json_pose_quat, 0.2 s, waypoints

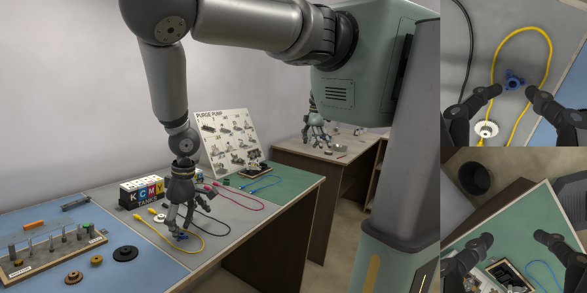R 462 -312 148, 1 0 -100, -98 18 -1, 50, tips 0 -35 145, 23 103 129, 0 33 147, -23 101 131. L 209 451 33, 0 0 -100, -54 84 0, 28, tips 0 24 145, 23 -103 129, 0 -22 147, -23 -102 129. Base. Camera -362 702 427, 82 -51 -26, -51 -86 7
{"right": {"position": [0.462, -0.312, 0.148], "rotation": [0.005, -0.640, 0.768, -0.004], "gripper": 0.050, "thumb": [0.000, -0.035, 0.145], "index": [0.023, 0.103, 0.129], "middle": [0.000, 0.033, 0.147], "ring": [-0.023, 0.101, 0.131]}, "left": {"position": [0.209, 0.451, 0.033], "rotation": [0.001, -0.279, 0.960, -0.002], "gripper": 0.028, "thumb": [0.000, 0.024, 0.145], "index": [0.023, -0.103, 0.129], "middle": [0.000, -0.022, 0.147], "ring": [-0.023, -0.102, 0.129]}, "base": [0.000, 0.000, 0.000]}

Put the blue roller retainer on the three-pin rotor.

{"right": {"position": [0.463, -0.312, 0.147], "ring": [-0.023, 0.103, 0.129]}, "left": {"position": [0.208, 0.450, 0.022], "rotation": [0.001, -0.277, 0.961, -0.002], "ring": [-0.023, -0.102, 0.130]}}
